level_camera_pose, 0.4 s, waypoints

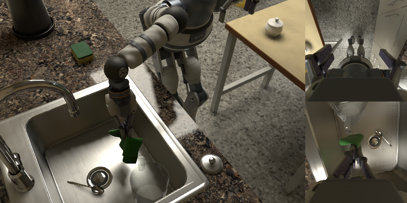R -83 782 541, 7 96 -28, -93 -4 -36, 2. L 310 617 954, 0 100 0, -86 0 -50, 120. Camera 960, 0 76 65, 100 -1 0
R479695385507596472407496464002 L577654489500600500414500450120

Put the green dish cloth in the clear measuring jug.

R491680368510589455403498476000
